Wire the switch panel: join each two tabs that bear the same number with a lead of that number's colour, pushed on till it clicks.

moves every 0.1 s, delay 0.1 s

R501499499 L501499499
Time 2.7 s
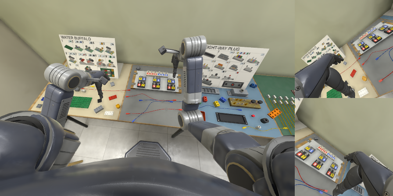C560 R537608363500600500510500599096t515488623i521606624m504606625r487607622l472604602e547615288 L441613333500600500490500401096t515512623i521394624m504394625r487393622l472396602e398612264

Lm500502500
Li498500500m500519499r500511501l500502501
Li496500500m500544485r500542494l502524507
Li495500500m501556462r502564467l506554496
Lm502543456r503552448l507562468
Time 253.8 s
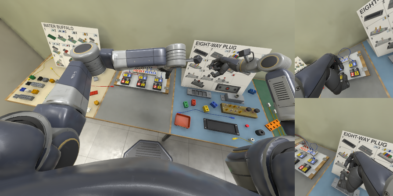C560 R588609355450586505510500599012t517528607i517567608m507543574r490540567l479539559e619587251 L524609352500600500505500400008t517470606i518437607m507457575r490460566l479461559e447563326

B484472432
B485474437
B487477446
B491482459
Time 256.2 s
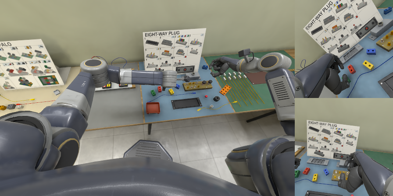C560 R588609356450587505510500599012t517528607i517567608m507543574r490540567l479539559e619587252 L524643352500600500505500400008t517470606i518437607m507457575r490460566l479461559e447581323

L498526499
L499516499
L499507499
hold
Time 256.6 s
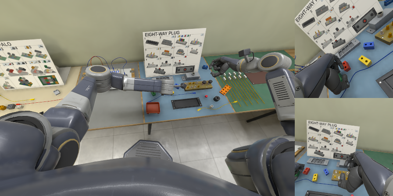C560 R588609356450587505510500599012t517528607i517567608m507543574r490540567l479539559e619587252 L523653352500600500506500400008t517470606i518437607m507457575r490460566l479461559e448584322

L499499499
hold
L500500499
L505505500
L511511501
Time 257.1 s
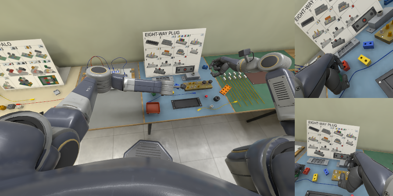C560 R588609356450587505510500599012t517528607i517567608m507543574r490540567l479539559e619587252 L524654352500600500506500400008t517470606i518437607m507457575r490460566l479461559e448584322

L513514501
L512513501
L507507500
hold
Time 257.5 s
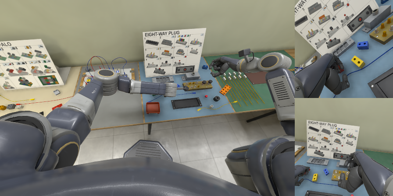C560 R587609356450586505510500599012t517528607i517567608m507543574r490540567l479539559e619587252 L530660353500600500506500400008t517470606i518437607m507457575r490460566l479461559e455587320

hold
hold
L499500499
L500502499
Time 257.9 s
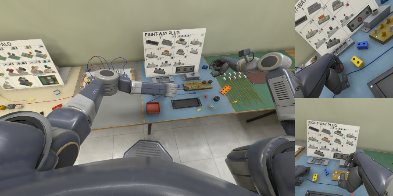C560 R587609356450587505510500599012t517528607i517567608m507543574r490540567l479539559e619587252 L530660353500600500506500400008t517470606i518437607m507457575r490460566l479461559e455587320

L500504499
L499505499
L498505500
L499505500
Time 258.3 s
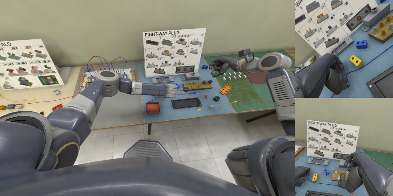C560 R587609356450587505510500599012t517528607i517567608m507543574r490540567l479539559e619587252 L530662353500600500506500400008t517470606i518437607m507457575r490460566l479461559e455588320

L499505499
L499505499
L499505499
L499505499e504499500
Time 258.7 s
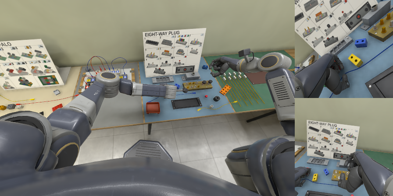C560 R587609356450587505510500599012t517528607i517567608m507543574r490540567l479539559e619587252 L530664353500600500506500400008t517470606i518437607m507457575r490460566l479461559e456589319

L499505499
L499503499m499499500
hold
hold
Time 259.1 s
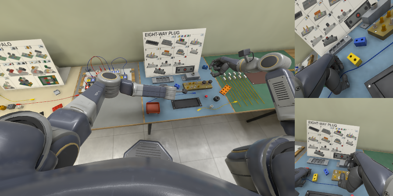C560 R588609356450587505510500599012t517528607i517567608m507543574r490540567l479539559e619587252 L530666353500600500506500400008t517470606i518437607m506456575r490460566l479461559e456589319

L499502499
L499503499500500501500
L499504499r500500501
L499505499
L499505499
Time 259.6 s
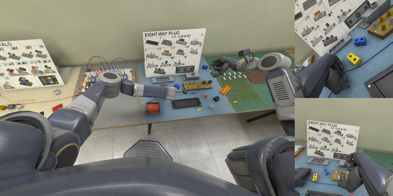C560 R588609356450587505510500599012t517528607i517567608m507543574r490540567l479539559e619587252 L530666354499600501506501400008t517470606i518437607m506456575r490460566l479461559e457590319

Lt500496500i500504500
Lt500495500
Li500504500
L499505498i500505500
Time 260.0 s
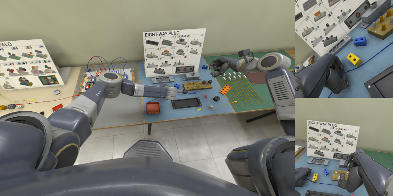C560 R588609356450587505510500599012t517528607i517567608m507543574r490540567l479539559e619587252 L530666354499600501506501400005t517467606i518439608m506456575r490460566l479461559e458590319

hold
Lt500499500i501505500
Lt500498500i501505500
Lt500498500i501505500
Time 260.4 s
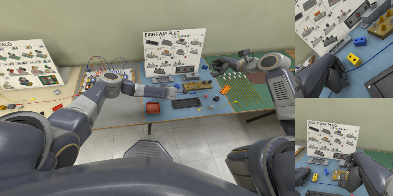C560 R588609356450587505510500599012t517528607i517567608m507543574r490540567l479539559e619587252 L530666354498600502506502400000t517464606i519444608m506456574r490460566l479461559e458590319

Lt500497500i500504500
Lt500497500
Lt500496500
Lt500496500
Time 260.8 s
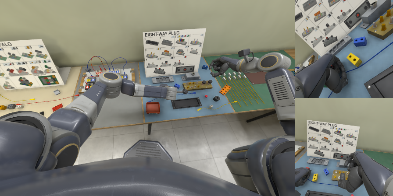C560 R588609356450587505510500599012t517528607i517567608m507543574r490540567l479539559e619587252 L530666354498600502506502400000t517461607i519448608m506456574r490460566l479461559e458590319

Lt500500499
Lt501498498i501504498m500500498r500499498l500500499
Lm500500497r500500497l500500498
Lt501496498i501505497m500500497l501500497
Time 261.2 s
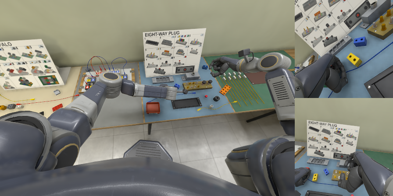C560 R588609356450587505510500599012t517528607i517567608m507543574r490540567l479539559e619587252 L530666354498600502506502400000t518460606i519449608m506456573r490460565l478461559e458590319

L499504498t500498499i500503498m500500497r500500497
L499503497m500500497l500499498
L499501498r500499498
L499498498l500499499
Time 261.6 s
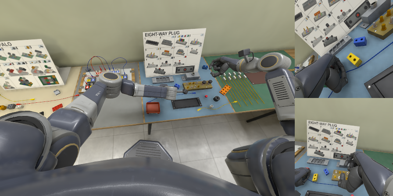C560 R588609356450587505510500599012t517528607i517567608m507543574r490540567l479539559e619587252 L530666354499600501506501400000t518460606i519449608m506456569r490460562l479460556e458590319

R499500499 L499492499499501498500i500502499r499499499
L498486501m500500499
R498502499 L498480502500501498500t500499499
R498503499 L498476503500502498500i500501499
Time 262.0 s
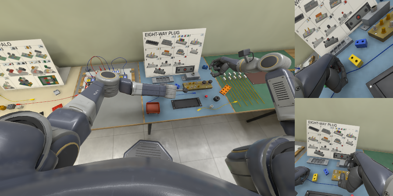C560 R587610356450587505510500599012t517528607i517567608m507543574r490540567l479539559e619587252 L530661354501600500505500400000t518461606i519449608m506456568r490459561l479460555e455588320

R498504499 L498471504500502497500e488486507
R499506499 L498466504500503497500e488483508
R499508499 L498461505500503497500e486483507
R498510499 L498458506500503496500e487481507
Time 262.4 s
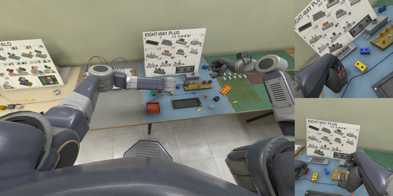C560 R587612356450586505510500599012t517528607i517567608m507543574r490540567l479539559e618588251 L529649356504600500501500400000t517461606i519449608m506456568r490459561l479460555e451583322

R498513499 L498455506500504496500
R498516499 L498452506500504496500
R498518498 L498451506500503496500e489478505
R499519498 L498452505499503496500t500498499
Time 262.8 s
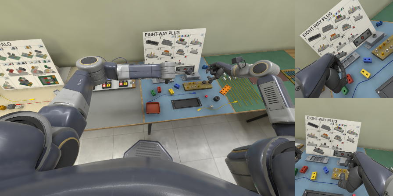C560 R587618356450586505510500599012t517528607i517567608m507543574r490540567l479539559e617591251 L529629359511599500496500400000t517461606i519449608m506456568r490459561l479460555e444575325

R499519499 L498455504499503497500
R499518499 L498460504500503497500
R499516499 L498466503e496483502
R499515499e498503501 L498470502500501498500
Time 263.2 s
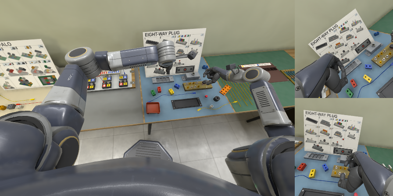C560 R587627356450586505510500599012t517528607i517567608m507543574r490540567l479539559e614596250 L529610361515599499491500400000t517461606i519449608m506456568r490459561l479460555e440567326

R499513499 L499475501
R499511499 L499480500500501499500
R499508499 L499486499i500502499
R499505499 L499490500
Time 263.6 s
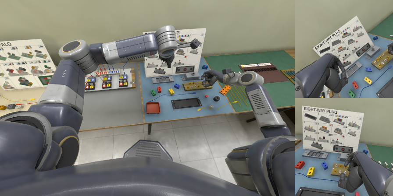C560 R587633356450586505510500599012t517528607i517567608m507543574r490540567l479539559e613598249 L529600361517599498490500400000t517461606i519449608m506456568r490459561l479460555e439561327

R499502499
L499498499
hold
hold
R501500499
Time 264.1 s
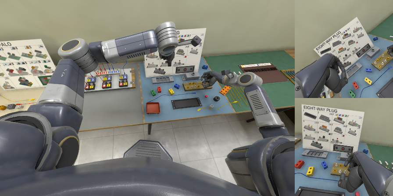C560 R587634356450587505510500599012t517528607i517567608m507543574r490540567l479539559e612599249 L529598361517599498490500400000t517461606i519449608m506456568r490459561l479460555e440560327

R504502499
R507504499
R510505498
R512507497
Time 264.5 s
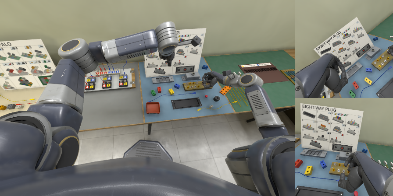C560 R590636355450587505510500599012t517528607i517567608m507543574r490540567l479539559e612599249 L529598361517599498490500400000t517461606i519449608m506456568r490459561l479460555e440560327

R514508497
R514507498
R511505499
R507504499
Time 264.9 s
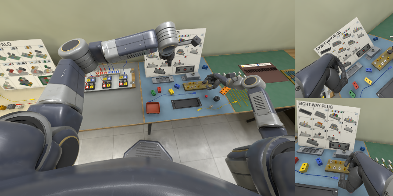C560 R596639355450586505510500599012t517528607i517567608m507543574r490540567l479539559e611600249 L529598361517599498490500400000t517461606i519449608m506456568r490459561l479460555e440560327

R505503498
hold
R500499499
hold
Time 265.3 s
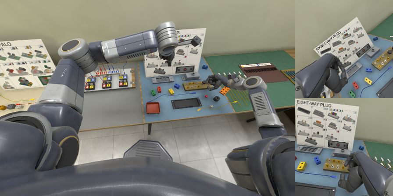C560 R598640355450586505510500599012t517528607i517567608m507543574r490540567l479539559e611600248 L529598361517599498490500400000t517461606i519449608m506456568r490459561l479460555e440560327

hold
R498498499500498499500 L499500500500501500500
R497497499499497499500 L500499501500502500500
R495495500499496499500 L501499502500503499500
R494494500499495499500 L502499503500503499500
R492493500498493498500 L502500504500504500500
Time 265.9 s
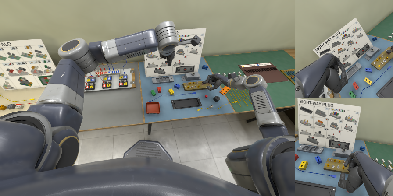C560 R597639355451587502506501600012t517528607i517567608m507543574r490540567l479539559e612599250 L530598362517599498487500401000t517461606i519449608m506456568r490459561l479460555e439560327

R491492500498492498500e506488513 L504499505500506500500
R490490501498490498500 L504499506500507500500
R489489501497488497500 L505499507501508500500
R486488501497487497500 L506500508501509500500
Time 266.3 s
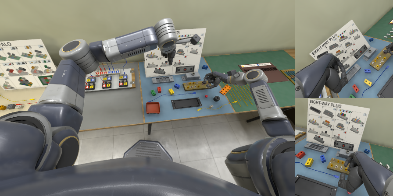C560 R593636355454589492492505600012t517528607i517567608m507543574r490540567l479539559e614593257 L532598365516599496478500403000t517461606i519449608m506456568r490459561l479460555e440561327

R485487501497486497500 L507500509500510500500
R485486501497485496500 L507499510500510499500
R484485501496484496500 L508499510500510499500
R483485501496484496500 L508500510500511500500e507500500
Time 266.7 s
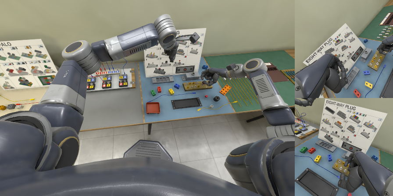C560 R588630355462590478471510595012t517528607i517567608m507543574r490540567l479539559e615587266 L535598370516599494463500407000t517461606i519449608m506456568r490459561l479460555e442562327

R484486501496484496500 L507500510500511500500e510499501
R484486500496484497500 L507499511500510500500t500499499e510501500
R484486500496485497500 L508499510500511499500e511503500
R484485500497485496500 L508499510501511499500
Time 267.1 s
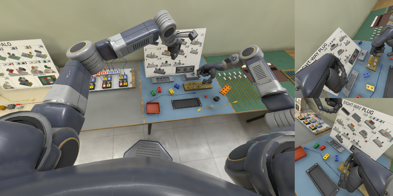C560 R581624355474590465449518584012t517528607i517567608m507543574r490540567l479539559e613580277 L539599375514599491449499414000t517461606i519449608m506456568r490459561l479460555e447562327

R484486500497485496500 L507499509501510500500
R485488500497486497500 L506499509500509500500
R487489500497488497500e489485521 L506499507500508500500
R489490500497490497500e490485518 L505499506501507500500
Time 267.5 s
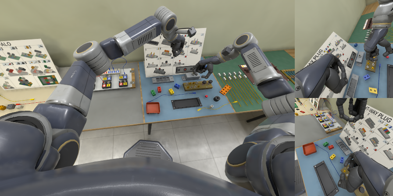C560 R576619355487589456433525570012t517528607i517567608m507543574r490540567l479539559e609574286 L543598379513599489436499423000t517461605i519449607m506456568r490459561l479460555e452562326

R490492500498491498500 L504499505501506499500
R491494499498492499500 L502499504500505500500
R493494499499494499500 L501499503500504500500
R495495499499496499500 L501499502
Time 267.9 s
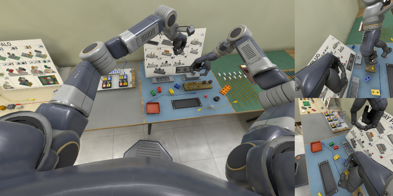C560 R572616355496588452425529560012t517528607i517567608m507543574r490540567l479539559e606571291 L545598382512599488430500429000t517461605i519449607m506456568r490459561l479460555e456562326

R496496499499497499500 L501500500500502500500
hold
L499499499
Lt500498500
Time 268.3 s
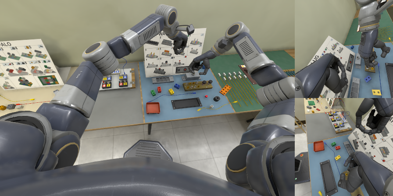C560 R571615356498587451423530557012t517528607i517567608m507543574r490540567l479539559e605570292 L546599382511599488428500431000t517461605i519449607m506456568r490459561l479460555e458562326

hold
R499500499
R500500500
R502501502
R505502505
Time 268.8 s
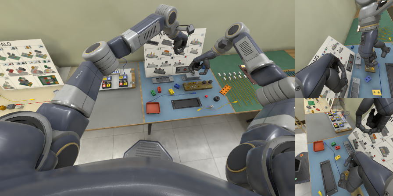C560 R572615356498587451424530557012t517528607i517567608m507543574r490540567l479539559e604570292 L546599382511599488428500431000t517461606i519449608m506456568r490459561l479460555e458562326

R507504507
R509505509
R510506510
R509506510
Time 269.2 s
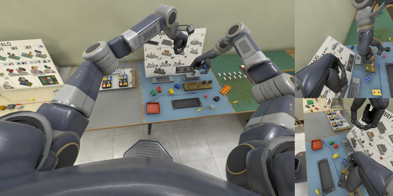C560 R576617360498587451424530557012t517528607i517567608m507543574r490540567l479539559e602569295 L546599382511599488428500431000t517461606i519449608m506456568r490459561l479460555e458562326

R508505508
R506503505
R503501502
R501500500
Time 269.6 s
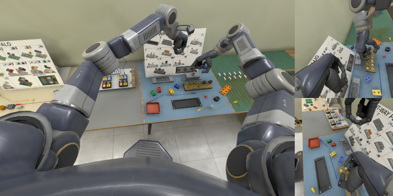C560 R579620363498587451424530557012t517528607i517567608m507543574r490540567l479539559e597568299 L546599382511599488428500431000t517461606i519449608m506456568r490459561l479460555e458562326

hold
hold
L497502496501498501500i500501499
L495506493501496502500t501501500i500498500m500500501r500500501l500501501
L492511489501493503500t500506500i499491500m500501503r500500502l500500502
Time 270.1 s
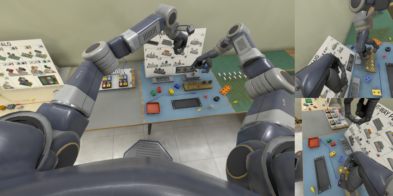C560 R580620364498587451424530557012t517528607i517567608m507543574r490540567l479539559e597568299 L545599381510599489429499429000t517461606i519449608m506456568r490459561l479460555e456563326

L489516484502490505500t500509500i498488500m500501504r500499503l500500502
L487521480503487507500t500508501i499489500m500501504r500500502l500500502
L486524478504485508500t500505500m500500502r500500502e491499501
L485525478504484508500m500499502l500500501
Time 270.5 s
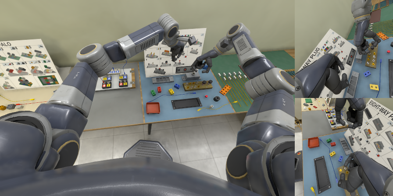C560 R580620364498587451424530557012t517528607i517567608m507543574r490540567l479539559e597568299 L541608375504600493442497418007t517469606i518437608m506457572r490459564l478460558e450564326

L485525478504484508500r500500502l501500501
L486525478503485508500r500501501
L486525478503485508500t500499500i499501500m500500501r500501501
L486525478503484509500i500501500l500501501
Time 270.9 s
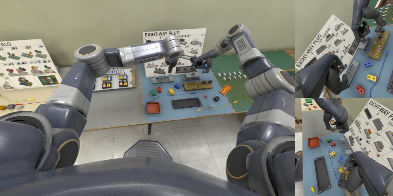C560 R580620364498587451424530557012t517528607i517567608m507543574r490540567l479539559e597568300 L535618367494600498461496408009t517470606i518435608m506456574r490459566l479460559e449565326

L486526477503484509500i500501500e514506498
L486526478503485508500e515506498
L487528480503486508500
L489533484503489506500
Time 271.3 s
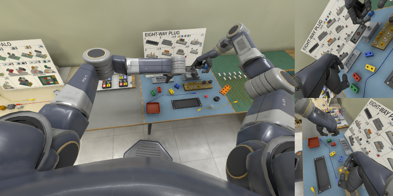C560 R580620364498587451424530557012t517528607i517567608m507543574r490540567l479539559e597568300 L528629358482598501484498401008t517469606i518436608m506457574r490460566l478461560e455568326

L492537488502492505500
L495537493501495503500e511519493
L497534496e508515494
L498526498e505511496
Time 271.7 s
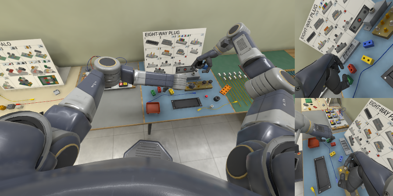C560 R580620364498587451424530557012t517528607i517567608m507543574r490540567l479539559e597568300 L525645353474597501497500400008t517469606i518436608m506457574r490460566l478461560e460576323

L499516499500500500500
L499507499
hold
hold
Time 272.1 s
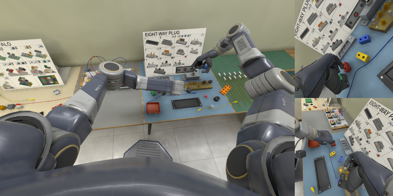C560 R580620364498587451424530557012t517528607i517567608m507543574r490540567l479539559e597568300 L524653353474597501497500400008t517469606i518436608m506457574r490460566l478461560e462580322

hold
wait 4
L502502500
L504506500
L507512499
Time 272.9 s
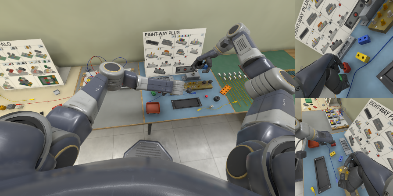C560 R580620364498587451424530557012t517528607i517567608m507543574r490540567l479539559e597568300 L526654353474597501497500400008t517469606i518436608m506457574r490460566l478461560e463580321

L509517499
L509520500
L508519500
L505516499
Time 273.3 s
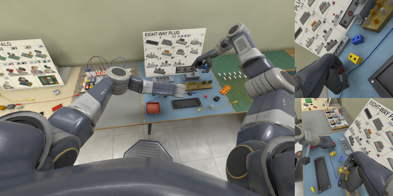C560 R580620364498587451424530557012t517528607i517567608m507543574r490540567l479539559e597568300 L530663353474596500497500400008t517469606i518436608m506457574r490460566l478461560e469585318

L502513499
L500509499
L499504500
L499501499
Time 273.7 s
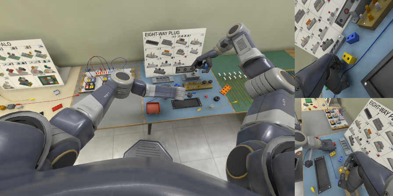C560 R580620364498587451424530557012t517528607i517567608m507543574r490540567l479539559e597568300 L531667353474597501497500400008t517469606i518437607m506457574r490460566l478461560e470587316

L499501499
R499499499
Lt500496501i500504501
Lt500496500
Li500504501
Lt500498500i500504501
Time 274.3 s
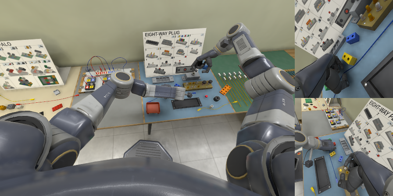C560 R580620364498587451424530557012t517528607i517567608m507543574r490540567l479539559e597568300 L531667353474597501497500400003t517466606i518440607m506457574r490460566l478461560e470587316

Lt500498500i500505500
Lt500501500
Lt500504500i500505500
Lt500504500i500504501
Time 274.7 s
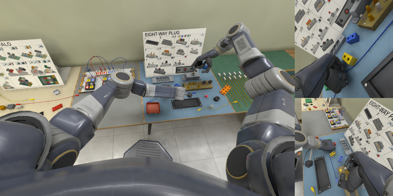C560 R580620364498587451424530557012t517528607i517567608m507543574r490540567l479539559e597568300 L531667353474597501497500400000t517464606i519443607m506457574r490460566l478461560e470587316

Li500504500
Lt500499500i500499500
Lt500496499i500502499m500500499r500500499l501500499
Lt501493498i501504498m500500497r500500497l501500497
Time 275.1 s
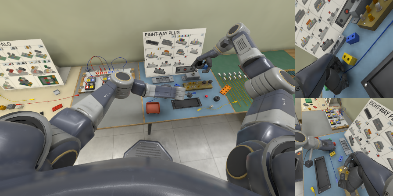C560 R580620364498587451424530557012t517528607i517567608m507543574r490540567l479539559e597568300 L531667353474597501497500400000t517467606i519446607m506457574r490460566l478461560e470587316

hold
Lt501495498i501504499m500500497r500500497l501500497
Lt500497499m500500497r500500497l501499497
Lm500500497
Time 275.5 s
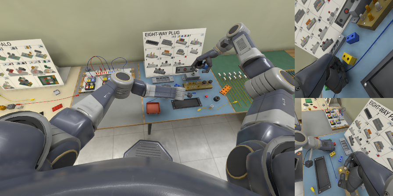C560 R580620364498587451424530557012t517528607i517567608m507543574r490540567l479539559e597568300 L531667353474597501497500400000t518462605i520450606m506457571r490460563l479461556e470587316

Lt500496499i500503499m500500497r500500497l500500498
Li500504499m500500497r500499497l500500498
Lm500500497l500500498
Lt500496498m500500497r500499497l500499498
